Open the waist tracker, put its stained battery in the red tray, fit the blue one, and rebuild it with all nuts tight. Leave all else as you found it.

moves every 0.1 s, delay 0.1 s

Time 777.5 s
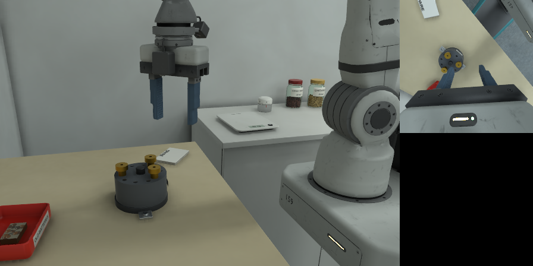C519 R489545394500600500589500455060e571443407

hold
hold
hold
hold
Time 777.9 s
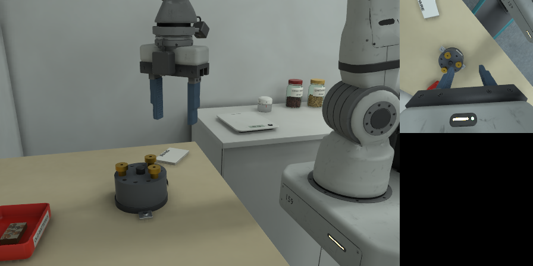C519 R489545394500600500589500455060e571443407

done
